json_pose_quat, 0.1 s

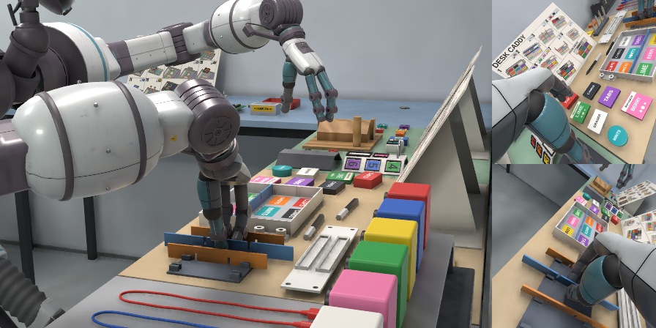R 649 -174 30, 0 0 -100, 2 100 0, 7, tips 21 45 153, 29 71 155, 6 72 155. L 632 389 154, 0 1 -100, -81 59 1, 119, tips 21 14 152, 30 -130 154, 6 -130 154. Base. Camera 1042 -1148 406, -33 91 -23, 94 34 -2
{"right": {"position": [0.649, -0.174, 0.030], "rotation": [0.001, 0.008, 1.000, -0.001], "gripper": 0.007, "thumb": [0.021, 0.045, 0.153], "index": [0.029, 0.071, 0.155], "middle": [0.006, 0.072, 0.155]}, "left": {"position": [0.632, 0.389, 0.154], "rotation": [0.002, -0.455, 0.890, 0.006], "gripper": 0.119, "thumb": [0.021, 0.014, 0.152], "index": [0.030, -0.130, 0.154], "middle": [0.006, -0.130, 0.154]}, "base": [0.000, 0.000, 0.000]}

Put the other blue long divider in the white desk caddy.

{"right": {"gripper": 0.000, "thumb": [0.021, 0.050, 0.153], "index": [0.029, 0.065, 0.155], "middle": [0.006, 0.066, 0.155]}}
